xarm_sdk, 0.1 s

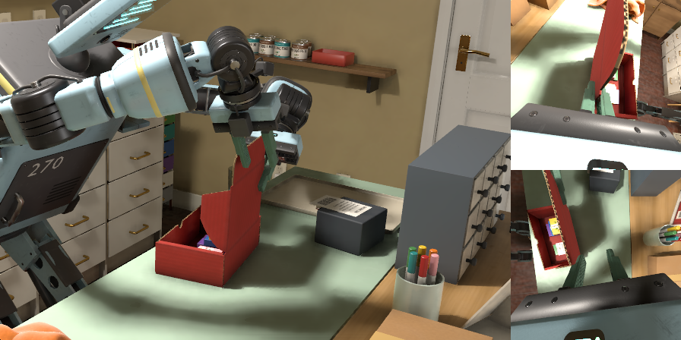R 658 -70 250, 9 40 -91, 96 21 18, 39. L 574 79 147, 13 -75 -64, -98 -19 3, 6. Base. Camera 1267 -1124 622, -48 82 -31, 85 52 6
right.set_servo_cartesian([658.0, -69.9, 250.4, 168.7, -21.4, 106.4])
right.set_gripper_position(301)
left.set_servo_cartesian([573.8, 79.2, 146.5, 177.3, -49.9, -77.0])
left.set_gripper_position(46)
base.move(0.0, 0.0, 0.0)

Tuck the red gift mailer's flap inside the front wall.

right.set_servo_cartesian([650.1, -30.3, 250.4, 168.7, -21.4, 106.9])
left.set_servo_cartesian([573.6, 79.4, 146.8, 177.3, -49.9, -77.1])
left.set_gripper_position(0)
base.move(0.1, 0.0, 0.0)
